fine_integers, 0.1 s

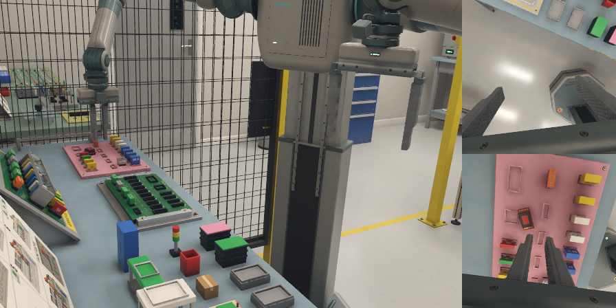R 322 -613 80, 0 0 -100, -86 50 0, 22. L 543 334 298, 0 0 -100, 0 -100 0, 128. Base. Camera 1381 530 514, -82 -48 -30, -52 86 4
32156,-61324,8037,-15629,27249,39,2216,54305,33372,29800,31408,12,-47,12800,0,0,0

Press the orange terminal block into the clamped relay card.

28368,-66743,7939,-15616,27262,24,2216,54211,33348,29868,31401,10,-41,12800,-3,-19,-5
